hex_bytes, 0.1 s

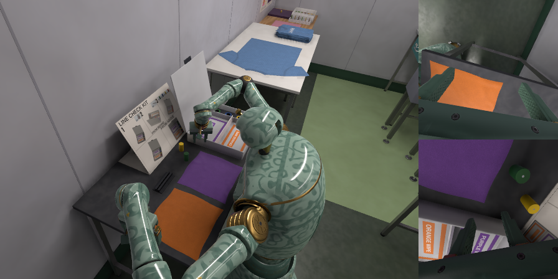R 2 865 971, -3 98 19, -99 0 -14, 44. L -176 808 416, 1 100 -1, -94 2 35, 110. Base. Camera 1765, 4 66 75, 100 -6 0

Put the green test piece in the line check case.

8A38DC7EE7D97BE74C993800800800800800800000800800800
